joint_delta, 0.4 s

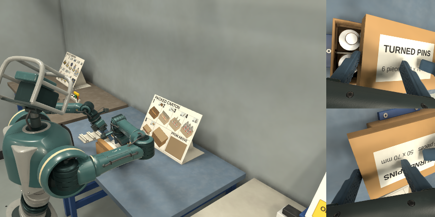R joints 90 6 -93 89 -100 65 -96, 460 126 127, 20 34 -92, -7 94 34, 71. L joints 63 73 -65 119 -98 62 40, 458 254 127, 38 -35 -86, -14 -94 32, 71. Torso joints 438. Base. Camera -222 -1098 958, 57 72 -40, 79 -62 1

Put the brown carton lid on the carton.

R497497503501497489500498 L496499501498510490491498 B500500500
